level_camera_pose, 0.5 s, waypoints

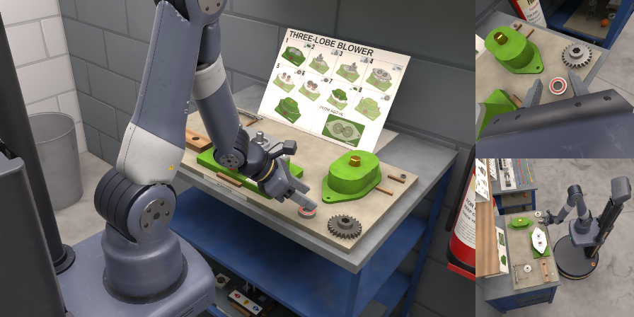R 161 617 830, 77 63 9, 12 -1 -99, 54. Base. Camera 685, 0 53 85, 100 0 0
R540654457577563509512499401054 B500500500

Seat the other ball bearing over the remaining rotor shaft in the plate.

R541661458578562509512500401054
